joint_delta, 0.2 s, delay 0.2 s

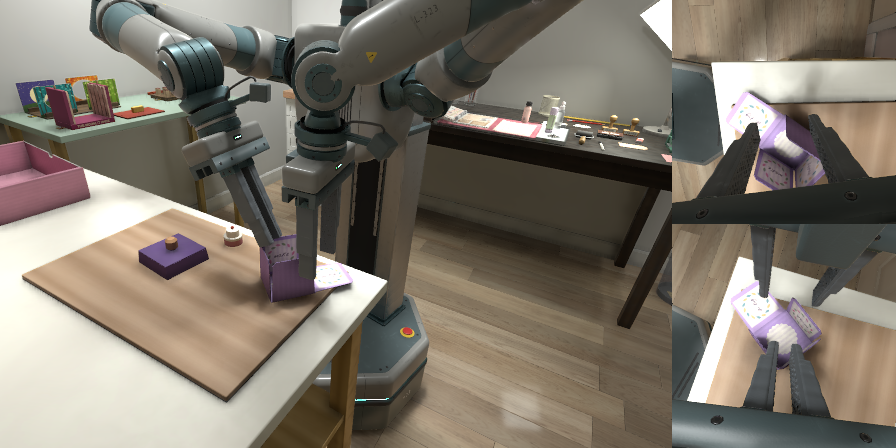R joints 104 0 -101 88 -64 56 -27, 519 232 94, -12 43 -90, 95 31 1, 15. L joints -39 135 30 121 116 -58 -23, 493 315 80, -4 -4 -100, 95 31 -5, 60. Torso joints 565. Camera 861 654 404, -68 -57 -47, -66 75 4

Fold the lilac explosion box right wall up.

R495496494496499501499501 L516484460560431527553500
